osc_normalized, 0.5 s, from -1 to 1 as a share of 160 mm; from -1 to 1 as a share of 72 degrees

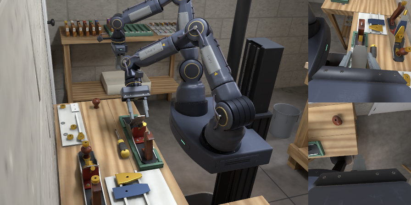R 354 -416 1031, 0 0 -100, 0 -100 0, 0. L 352 -6 981, -1 72 -69, 100 1 0, 49. Base. Camera 651 1018 1612, -29 -83 -47, -95 30 6

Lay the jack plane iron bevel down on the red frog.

[0.000, 0.000, 0.000, 0.000, 0.000, 0.000, 0.99, 0.001, 0.012, -0.006, 0.000, 0.000, 0.000, 0.28, 0.000, 0.000, 0.000]
